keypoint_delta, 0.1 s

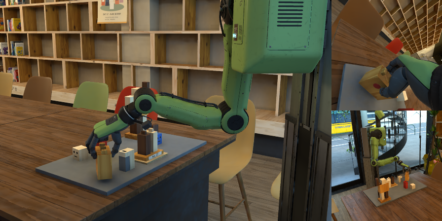R -199 375 1085, -20 93 30, -95 -11 -29, 39, tips 15 19 124, 24 73 125, 6 73 125, -10 41 58. Base. Camera 470, 0 21 98, 100 0 0

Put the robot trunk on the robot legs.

R500476500486498496514501504t502521496i499490498m500490497r500500499 B500500500
